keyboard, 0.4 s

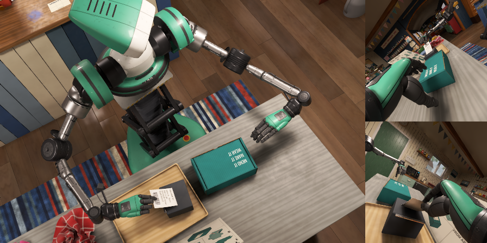R -241 1380 350, 70 68 24, 68 -73 6, 0, tips 15 41 124, 17 51 125, 6 45 64, -10 43 57, -22 42 52. L 208 1412 631, -41 86 -29, 74 50 45, 88, tips 15 5 124, 21 -98 126, 4 -98 125, -12 -99 122, -27 -97 106. Base. Camera 2395, -8 89 44, 100 9 0

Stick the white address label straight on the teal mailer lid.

R> a9 r23 s3 ring 0 0 -1 L> x1
